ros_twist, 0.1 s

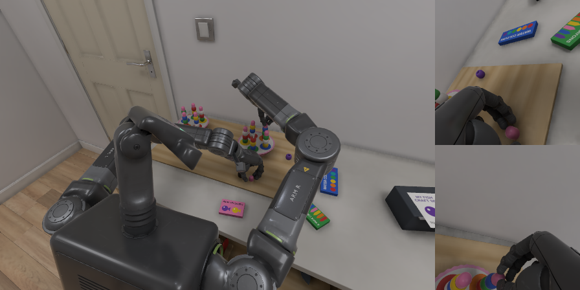R 716 -149 894, 2 0 -100, 83 -55 1, 3, tips 15 37 124, 24 56 125, 6 54 124, -10 40 66, -22 39 60. L 502 -139 787, 0 0 -100, -67 74 0, 25, tips 15 -27 125, 24 -66 126, 6 -66 125, -10 -40 66, -21 -39 60. Base. Camera -40 -248 1403, 71 30 -64, 34 -94 -7

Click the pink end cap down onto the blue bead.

right_twist: {linear: {x: 0.000, y: 0.000, z: 0.000}, angular: {x: 0.00, y: 0.00, z: 0.00}}
right_gripper: {position: 0.005}
right_thumb: {thumb_x: 0.009, thumb_y: -0.003, thumb_z: -0.001}
right_index: {index_x: 0.000, index_y: 0.000, index_z: 0.000}
right_middle: {middle_x: 0.003, middle_y: 0.013, middle_z: 0.011}
right_ring: {ring_x: 0.000, ring_y: 0.000, ring_z: 0.000}
right_little: {little_x: 0.000, little_y: 0.000, little_z: 0.000}
left_twist: {linear: {x: 0.000, y: 0.000, z: 0.000}, angular: {x: 0.00, y: 0.00, z: 0.00}}
left_gripper: {position: 0.025}
left_thumb: {thumb_x: 0.000, thumb_y: 0.000, thumb_z: 0.000}
left_index: {index_x: 0.000, index_y: 0.000, index_z: 0.000}
left_middle: {middle_x: 0.000, middle_y: 0.000, middle_z: 0.000}
left_ring: {ring_x: 0.000, ring_y: 0.000, ring_z: 0.000}
left_little: {little_x: 0.000, little_y: 0.000, little_z: 0.000}
cmd_vel: {linear: {x: 0.000, y: 0.000}, angular: {z: 0.00}}
